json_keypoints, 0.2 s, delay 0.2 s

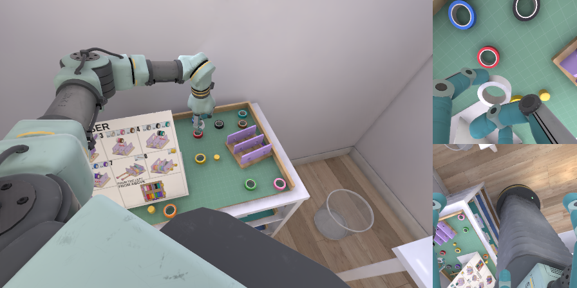R 334 -332 543, 0 0 -100, -99 11 0, 142, tips 0 -82 147, 71 41 147, -71 41 147. L 546 353 114, 4 4 -100, 62 -79 -1, 44, tips 0 -28 103, 28 -15 147, -27 -14 147. Base. Head 29 52. Camera 91 37 685, 54 30 -79, 49 -87 0
{"right": {"points": [334.1, -332.5, 663.2, 414.2, -340.9, 542.8, 253.0, -323.9, 543.6], "thumb": [0.0, -81.8, 146.7], "index": [70.7, 40.8, 146.7], "middle": [-70.8, 40.8, 146.7]}, "left": {"points": [540.9, 348.5, 234.0, 565.4, 328.0, 114.0, 525.9, 378.5, 114.4], "thumb": [0.0, -28.4, 102.6], "index": [27.7, -14.5, 147.5], "middle": [-27.0, -14.2, 146.9]}, "base": [0.0, 0.0, 0.000], "head": [0.512, 0.902]}

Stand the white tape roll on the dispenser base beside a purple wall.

{"right": {"points": [334.1, -332.7, 663.1, 414.2, -341.1, 542.8, 253.0, -324.0, 543.5], "index": [70.7, 40.8, 146.8], "middle": [-70.7, 40.8, 146.8]}, "left": {"points": [545.6, 299.8, 242.4, 577.2, 293.4, 122.9, 519.4, 313.1, 122.1], "thumb": [0.0, -28.4, 102.5], "index": [24.8, -13.9, 146.3], "middle": [-24.8, -13.9, 146.3]}, "head": [0.510, 0.902]}
